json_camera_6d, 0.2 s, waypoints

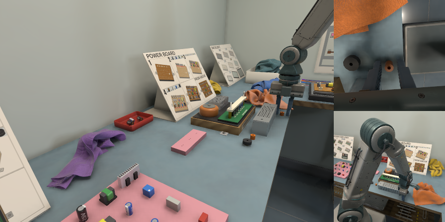R 474 3 774, 3 94 35, 81 18 -55, 27. Base. Camera 1105, -4 -94 -35
{"arm": {"position": [0.474, 0.003, 0.774], "rotation": [0.579, -0.304, 0.756, 0.814, 0.177, -0.553], "gripper": 0.027}, "base": [0.000, 0.000, 0.000]}

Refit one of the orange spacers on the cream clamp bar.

{"arm": {"position": [0.474, 0.003, 0.774], "rotation": [0.579, -0.304, 0.757, 0.815, 0.176, -0.552], "gripper": 0.010}, "base": [0.000, 0.000, 0.000]}
